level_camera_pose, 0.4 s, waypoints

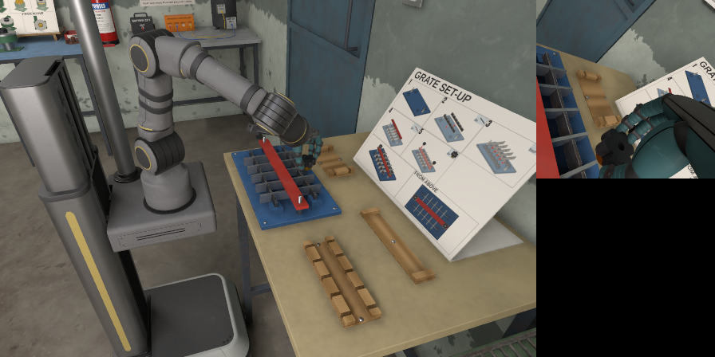R 91 429 701, 11 98 13, 64 -17 75, 31, tips 12 15 104, 20 62 105, 5 57 105. Base. Camera 1408, 0 57 82, 100 1 0
R523607425511598513564483575031t500500500i500500500m500500500 B500500500

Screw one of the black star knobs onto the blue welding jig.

R518613409509599514551483584017t501520495i499490498m500491497
